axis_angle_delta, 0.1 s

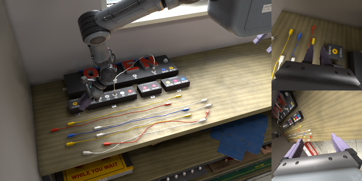R 209 -319 240, 13 51 -85, -18 -83 -53, 94. L 296 604 54, -2 68 -73, 100 2 0, 25. Base. Camera -694 686 897, 74 -27 -62, -34 -94 0

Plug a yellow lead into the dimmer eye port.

right position: 0.0 0.0 0.0
left position: -1.3 2.7 -2.5; rotation: 1.00 0.00 0.00 5.9
base: 0.0 0.0 0.0
